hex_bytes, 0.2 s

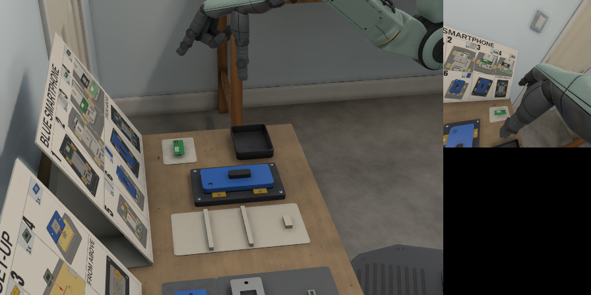R -29 530 1144, -29 95 -11, -88 -22 42, 81, tips 20 -13 147, 20 121 150, 8 53 96, -13 49 82. Base. Camera 756, -1 54 84, 100 2 0

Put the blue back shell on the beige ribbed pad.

8008008008008008004D58008008008008008007FE8057BD800800800800800800
